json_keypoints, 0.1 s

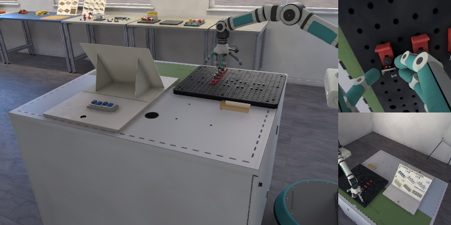R 737 -230 25, 0 0 -100, 94 33 0, 150, tips 0 -118 127, 13 -4 146, 8 12 146, -69 95 130, -29 -9 147. Base. Camera 347 1534 624, 35 -82 -45, -92 -38 -4
{"arm": {"points": [737.3, -230.3, 145.3, 656.8, -258.6, 25.4, 817.5, -201.8, 25.2], "thumb": [0.0, -118.3, 126.7], "index": [13.2, -4.3, 146.3], "middle": [8.4, 11.8, 146.5], "ring": [-68.7, 94.6, 129.5], "little": [-29.2, -9.4, 146.6]}, "base": [0.0, 0.0, 0.000]}

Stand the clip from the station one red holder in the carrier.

{"arm": {"points": [737.1, -230.9, 140.5, 656.6, -259.3, 20.5, 817.5, -202.5, 20.5], "thumb": [0.0, -118.5, 126.6], "index": [13.3, -4.3, 146.3], "middle": [8.4, 11.9, 146.5], "ring": [-68.8, 95.0, 128.8], "little": [-29.1, -9.3, 146.7]}}
